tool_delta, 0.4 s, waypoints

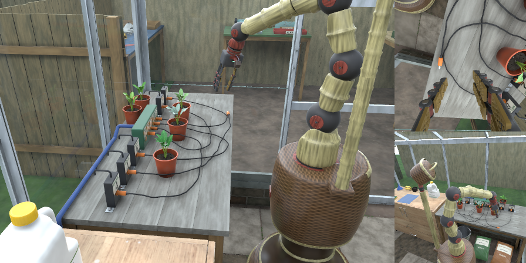R 122 526 1520, -22 95 20, -95 -16 -28, 52. Base. Camera 691, 0 45 89, 100 0 0

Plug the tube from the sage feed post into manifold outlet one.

R523449598523520527500 B500500500
